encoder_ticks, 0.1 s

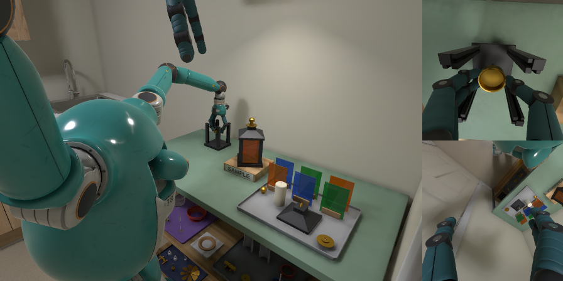R joints -6 146 82 88 -38 115 152, 238 -177 550, 25 0 -97, 0 100 0, 126, tips 0 -75 146, 12 74 147, -12 74 147. L joints 88 112 -107 74 -65 71 -68, 286 701 100, -3 1 -100, 74 -67 -3, 40, tips 0 29 145, 12 -28 146, -12 -28 146. Torso joints 478. Base. Camera 278 -582 561, -2 92 -38, 100 2 0
1979,3713,2985,3044,1621,3361,3776,126,0,-75,146,12,74,147,-12,74,147,3046,3320,832,2894,1309,2859,1271,40,0,29,145,12,-28,146,-12,-28,146,478,0,0,2048

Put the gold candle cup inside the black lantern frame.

1979,3712,2985,3044,1621,3361,3776,126,0,-75,146,12,74,147,-12,74,147,3003,3295,804,2896,1341,2787,1263,25,0,12,140,12,-16,143,-12,-16,143,478,0,0,2048
